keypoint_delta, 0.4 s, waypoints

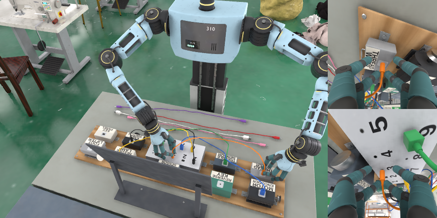R -45 986 709, 43 86 -28, 57 -1 82, 43, tips 18 -30 131, 19 29 131, -19 9 130, -19 -8 129. L 380 1010 607, -43 90 8, -8 5 -100, 44, tips 19 30 131, 19 -30 131, -19 -12 132, -19 13 131. Base. Camera 1085, -5 70 71, 100 7 0

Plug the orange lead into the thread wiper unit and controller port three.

R499519500502500505497500497i500500500m500485493r500515493 L500501500500499504499500495i500500500m500498499r500500500 B500500500
